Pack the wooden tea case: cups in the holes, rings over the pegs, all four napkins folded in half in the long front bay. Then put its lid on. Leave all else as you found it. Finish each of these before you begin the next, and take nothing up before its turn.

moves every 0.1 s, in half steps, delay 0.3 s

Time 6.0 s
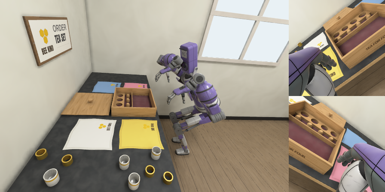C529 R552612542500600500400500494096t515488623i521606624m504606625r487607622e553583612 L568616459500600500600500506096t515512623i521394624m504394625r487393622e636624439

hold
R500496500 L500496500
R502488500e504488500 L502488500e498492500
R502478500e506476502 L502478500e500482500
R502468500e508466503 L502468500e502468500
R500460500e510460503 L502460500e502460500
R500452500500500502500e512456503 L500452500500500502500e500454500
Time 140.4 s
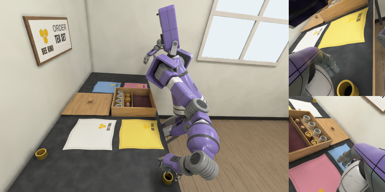C529 R522586591500600500415500448096t515488623i521606624m504606625r487607622e608566615 L543641342500600500568500427058t515490624i523416625m506416625r490460566e574586391

L500518500
L500514500
L500510500
hold
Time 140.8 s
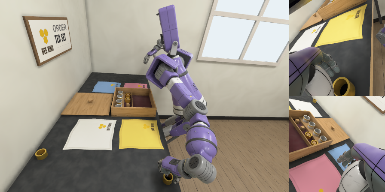C529 R522586591500600500415500448096t515488623i521606624m504606625r487607622e608566615 L543647342500600500568500427058t515490624i523416625m506416625r490460566e572588391

L500502500
hold
hold
Lt500498500i500501500m500501500
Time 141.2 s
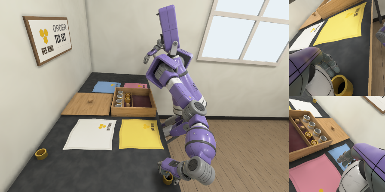C529 R522586591500600500415500448096t515488623i521606624m504606625r487607622e608566615 L543649342500600500568500427058t515490624i523416625m506416625r490460566e572589391

Lt500494500i500505500m500505500
hold
Lt500495500i500505500m500505500
Lt500496500i500505500m500505500
Lt500496500i500505500m500505500
Li500505500m500505500
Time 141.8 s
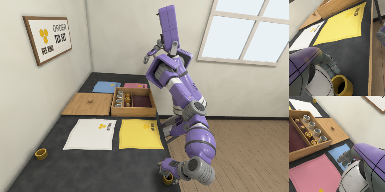C529 R522586591500600500415500448096t515488623i521606624m504606625r487607622e608566615 L543649342500600500569500427049t515485624i523420625m506421625r490460566e572589391

Lt500496500i500505500m500505500
Lt500501500i500505500m501500500
Lt500496500i500501500m500501500
Lt501489498i500503499m500504498r500500498
Lt501481497i499506499m499508498r500500497
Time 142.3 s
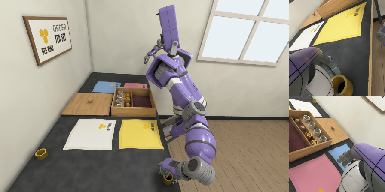C529 R522586591500600500415500448096t515488623i521606624m504606625r487607622e608566615 L543649342500600500569500427040t515482624i524426625m506426625r490460566e572589391

Lt501482496
Li499509499m500509498r500500497
Lt501483496i499510498r500500497
Lm500510497
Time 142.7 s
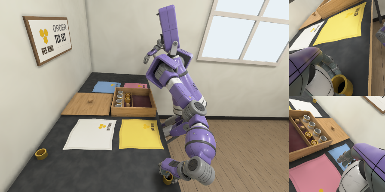C529 R522586590500600500415500448096t515488623i521606624m504606625r487607622e608566615 L543649342500600500569500427038t515480624i524427625m506427625r490460564e572589391

Lr500500497
hold
L500488500
L500472500r500499498
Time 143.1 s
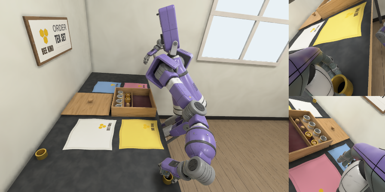C529 R522586591500600500415500448096t515488623i521606624m504606625r487607622e608566615 L543649342500600500569500427037t515480624i524427625m506427625r490460561e572589391

L498452502498500500500
L496438506
L481438523500506500500m500508498r500499498
L461446547500514500500
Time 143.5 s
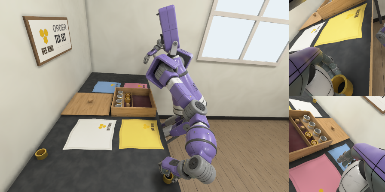C529 R522586590500600500415500448096t515488623i521606624m504606625r487607622e608566615 L543646342500600500568500427037t515480624i524427625m506428625r490459558e573588391

L448458561500518500500
L446470567502518500500
L442476572502520500500
L442480574502520500500e506498504
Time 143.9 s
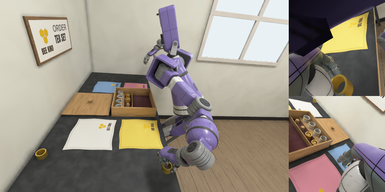C529 R522586590500600500415500448096t515488623i521606624m504606625r487607622e608565615 L538633348500600499565499424037t515480624i524427625m506427625r490458556e579584393

L442484574502518502500e506482498
L443488576502520502500e502484496
L445488576502522502500e494496494
L445488578502522502500
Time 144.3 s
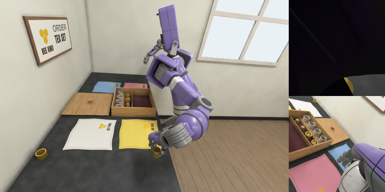C529 R522586591500600500415500448096t515488623i521606624m504606625r487607622e608565615 L526627363501600499553498415037t515480624i524427625m506427625r490458556e581585395

L449492577502520500500
L451492583502522500500
L453492583502524502500
L455492581502524502500
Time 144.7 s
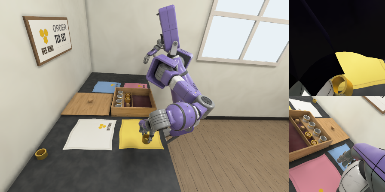C529 R522586591500600500415500448096t515488623i521606624m504606625r487607622e608565615 L514624379500600499539499408037t515480624i524427625m506427625r490458556e581583394

L455492583500528500500
L457494583500528500500
L457494583502528502500
L459494581502530502500
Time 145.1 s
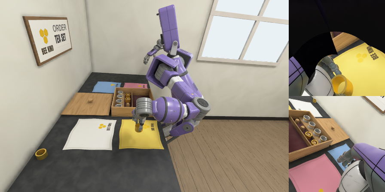C529 R522586591500600500415500448096t515488623i521606624m504606625r487607622e608565615 L503623397500600499522499403037t515480624i524427625m506427625r490458556e574584391

L459494585502530500500
L459496587502528500500
L463496584500526500500
L465496586500526500500
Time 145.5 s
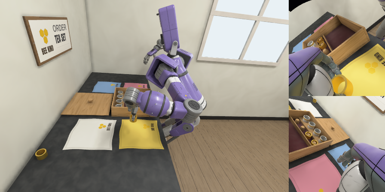C529 R522586591500600500415500448096t515488623i521606624m504606625r487607622e608565615 L494621415500600499500499400037t515480624i524427625m506427625r490458556e561585385

L467496588502524502500
L471496588502520502500
L478496590502516500500
L482498591502512500500
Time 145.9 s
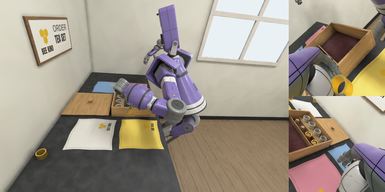C529 R522586590500600500415500448096t515488623i521606624m504606625r487607622e608565615 L485621435500600499479499402037t515480624i524427625m506427625r490458556e541583380

L488500591502508502500
L492504593
L496510592
L497520588
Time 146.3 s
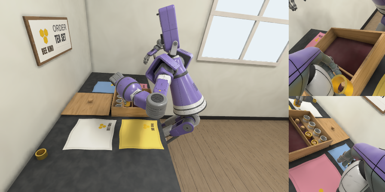C529 R522586591500600500415500448096t515488623i521606624m504606625r487607622e608565615 L480620457500600499466499406037t515480624i524427625m506427625r490458556e514575382

L497528582
L498536572
L499544550
L498550524e472498526
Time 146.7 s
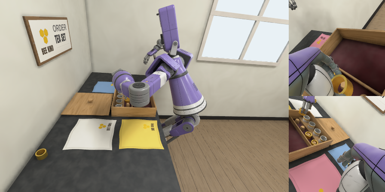C529 R522586591500600500415500448096t515488623i521606624m504606625r487607622e608565615 L479622475500600499464499407037t515480624i524427625m506427625r490458556e498567388

L498544506e489510511
L498532500
L498520500
hold
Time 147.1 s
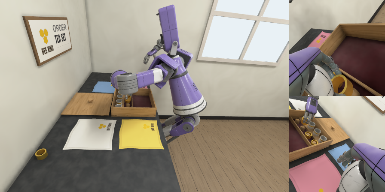C529 R522586591500600500415500448096t515488623i521606624m504606625r487607622e608565615 L479632486500600499464499407037t515480624i524427625m506427625r490458556e485561397

hold
hold
hold
L500502498
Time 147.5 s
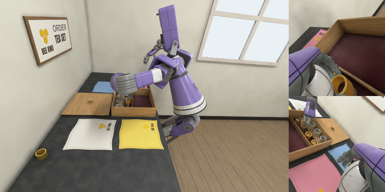C529 R522586591500600500415500448096t515488623i521606624m504606625r487607622e608566615 L478637486500600500465500406037t515480624i524427625m506427625r490458556e484562398

L500504498
L500506498
L500506500
L500508500
L500510500
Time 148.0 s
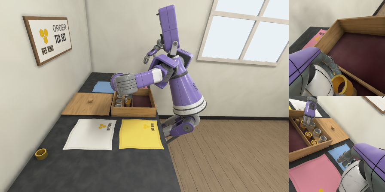C529 R522586591500600500415500448096t515488623i521606624m504606625r487607622e608566615 L478637486500600500465500406037t515480624i524427625m506427625r490458556e485563398

L500510500
L500510500
L500510500
L500510500
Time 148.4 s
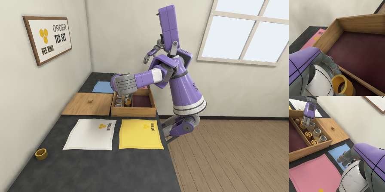C529 R522586591500600500415500448096t515488623i521606624m504606625r487607622e608566615 L478639486500600500465500406037t515480624i524427625m506427625r490458556e484563398

L502510500
L502510500
L500510500
L500510500
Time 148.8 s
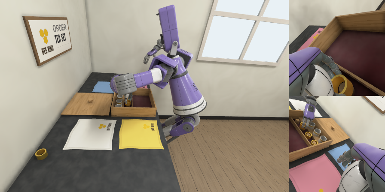C529 R522586591500600500415500448096t515488623i521606624m504606625r487607622e608566615 L478641486500600500465500406037t515480624i524427625m506427625r490458556e483563399

L500510500
L500510500
L500508500
L500508498e494494506
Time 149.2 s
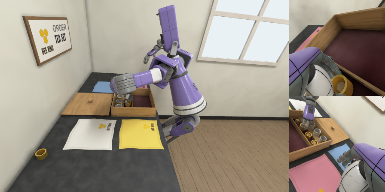C529 R522586591500600500415500448096t515488623i521606624m504606625r487607622e608566615 L479644486500600500465500406037t515480624i524427625m506427625r490458556e482563400

L500506498
L498504500t503483497r500499500
L500504500
L500504500
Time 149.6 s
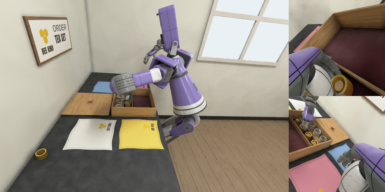C529 R522586591500600500415500448096t515488623i521606624m504606625r487607622e608566615 L479646486500600500465500406037t515480624i524427625m506427625r490458556e482563401

hold
hold
Lt500488498i499506499m500505499
Lt500497500i500501500m500501500
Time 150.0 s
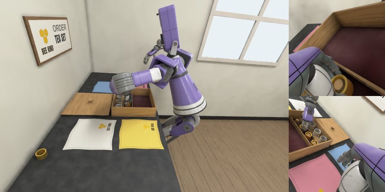C529 R522586591500600500415500448096t515488623i521606624m504606625r487607622e608566615 L478646486500600500465500406037t516480624i524427625m506428625r490457556e481563401

Lt500501500i500499500m500499500
Lt500501500i500498500m500498500
Lt500502500i500498500m500498500
Lt500502500i500498500m500498500
Lt500505500i500495500m500495500r500501502
Lt499503500i500496500r500502506
Lr500503507
Lr500502506
Lr500501505
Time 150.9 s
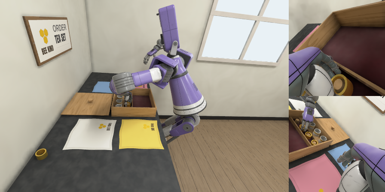C529 R522586591500600500415500448096t515488623i521606624m504606625r487607622e608566615 L478647486500600500465500406048t516485625i524422625m506423625r490457557e481563401

hold
hold
L500482500
L500462500
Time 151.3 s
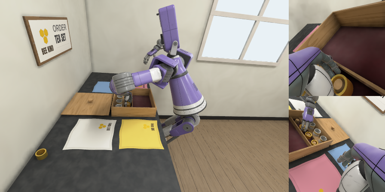C529 R522586591500600500415500448096t515488623i521606624m504606625r487607622e608566615 L478647486500600500465500406050t515486625i524421625m506421625r490460565e481563401

L500440500500502498500
L498426498500498498500
L487426489500486500500
L473438478500474500500
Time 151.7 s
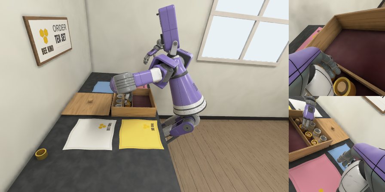C529 R522586591500600500415500448096t515488623i521606624m504606625r487607622e608566615 L478641486500600500465500406050t515486625i524421625m506421625r490460566e483562400

L466452472500468498500
L464468470500466498500
L462482472500464500500
L464490472500464500500
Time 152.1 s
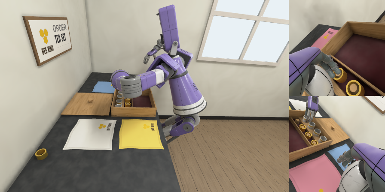C529 R522586591500600500415500448096t515488623i521606624m504606625r487607622e608566615 L475626482500600500477500403050t515486625i524421625m506421625r490460566e491563393

L466496474498464500500
L464498474498464502500
L464498476500466502500
L464498476500464500500
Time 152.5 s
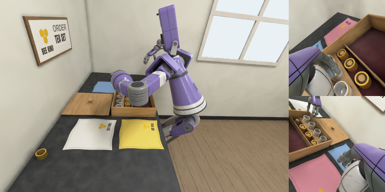C529 R522586591500600500415500448096t515488623i521606624m504606625r487607622e608566615 L467622476501600501505501400050t515486625i524421625m506421625r490460566e499568388

L464498474500464500500
L464498474500464500500
L464498476500466500500
L465498478500466500500e506500498
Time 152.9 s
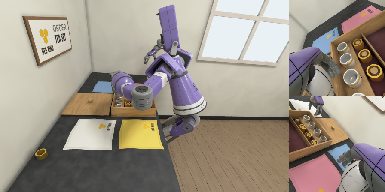C529 R522586591500600500415500448096t515488623i521606624m504606625r487607622e608566615 L459622470501600501531500405050t515486625i524421625m506421625r490460566e504571385

L465498478498464502500e504496498
L465500478498464502500
L465500478500464500500
L465500478500464500500
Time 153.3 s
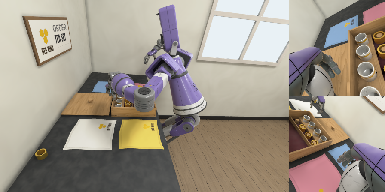C529 R522586591500600500415500448096t515488623i521606624m504606625r487607622e608566615 L451621465501600501556500417050t515486625i524421625m506421625r490460566e507573384

L467500478500466500500
L467500478500466500500
L465498478498464502500
L465498478498464502500
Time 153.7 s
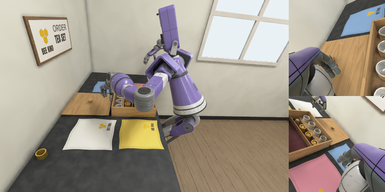C529 R522586591500600500415500448096t515488623i521606624m504606625r487607622e608566615 L443621460500600501576500435050t515486625i524421625m506421625r490460566e507573384

L467500478500464500500
L467500480500464500500
L467500480500464500500
L467500480500464500500
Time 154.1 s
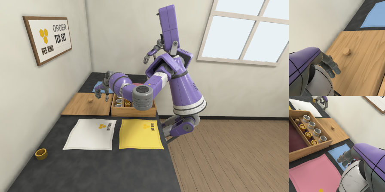C529 R522586591500600500415500448096t515488623i521606624m504606625r487607622e608566615 L436621455500600501591500458050t515486625i524421625m506421625r490460566e505572385

L467500480498464502500
L469500480498466502500
L469502482500466500500
L469502482500464500500
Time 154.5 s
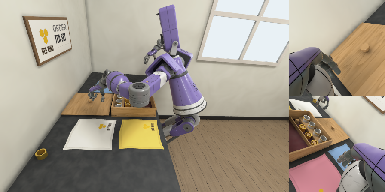C529 R522586591500600500415500448096t515488623i521606624m504606625r487607622e608566615 L428621451500600501599500484050t515486625i524421625m506421625r490460566e501569387

L469504480498464500500
L469504482498466500500
L469504482500466500500
L471504482500466500500e469484522
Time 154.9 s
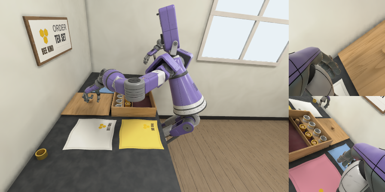C529 R522586591500600500415500448096t515488623i521606624m504606625r487607622e608566615 L422621446500600501599500512050t515486625i524421625m506421625r490460566e495565390

L471506482500464500500e467488522
L469506484500464500500
L469506484498464502500
L469506482498464502500
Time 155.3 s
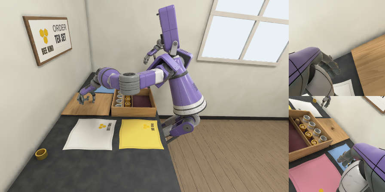C529 R522586590500600500415500448096t515488623i521606624m504606625r487607622e608566615 L415623442500600500593500537050t515486625i524421625m506421625r490460566e489560395

L471506482500466500500
L471506484500466500500
L473506486500468500500
L473506488500470500500
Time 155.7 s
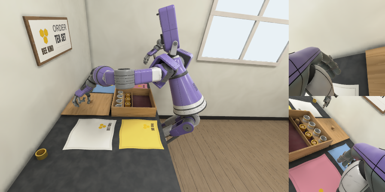C529 R522586591500600500415500448096t515488623i521606624m504606625r487607622e608566615 L408624438499600500579500561050t515486625i524421625m506421625r490460566e482557401

L477506487498474500500
L481504491498478500500
L488504493500484500500
L492502495500490500500
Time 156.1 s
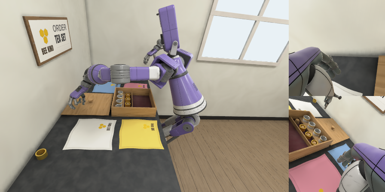C529 R522586591500600500415500448096t515488623i521606624m504606625r487607622e608566615 L402625435500600501562500578050t515486625i524421625m506421625r490460566e475555408

L496500496500494500500
L498500500
hold
hold
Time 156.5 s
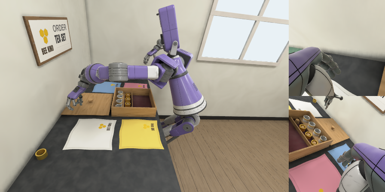C529 R522586591500600500415500448096t515488623i521606624m504606625r487607622e608566615 L400626433500600500553500585050t515486625i524421625m506421625r490460566e472554413

hold
B499503501
B498508502
B496513503
B495518504
B493523505
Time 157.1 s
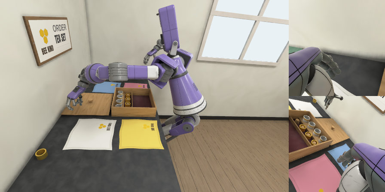C529 R522586590500600500415500448096t515488623i521606624m504606625r487607622e608566615 L399626433500600500553500585050t515486625i524421625m506421625r490460566e472554413

B492527506
B491530507
B491533508
B490534508
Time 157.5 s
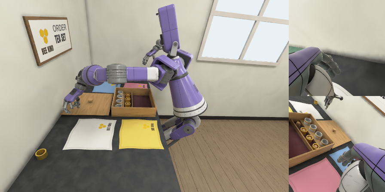C529 R519586582500600500415500447096t515488623i521606624m504606625r487607622e605566608 L399626423500600500552500586050t515486625i524421625m506421625r490460566e472554404

B490535508
B490535508
B490535508
B490534508
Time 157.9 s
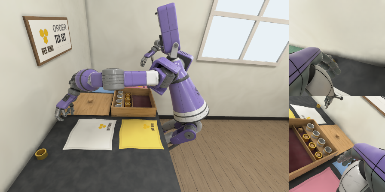C529 R514586566500600500416500445096t515488623i521606624m504606625r487607622e600566594 L398626404500600500550500587050t515486625i524421625m506421625r490460566e471554387

B491532507
B491529507
B492525506
B494521505
